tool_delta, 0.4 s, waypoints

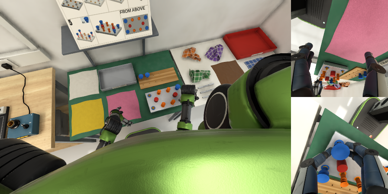R 293 861 322, -2 100 -8, -64 -7 -77, 26, tips 0 -22 144, 12 22 146, -12 20 146. L -149 848 183, 28 94 20, -58 0 82, 126, tips 0 75 145, 12 -74 147, -12 -74 147. Base. Head -15 69. Camera 1730, 0 93 36, 100 0 0

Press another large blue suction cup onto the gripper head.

R499499508500500500485t500528487i500476491m500475488 B500500500
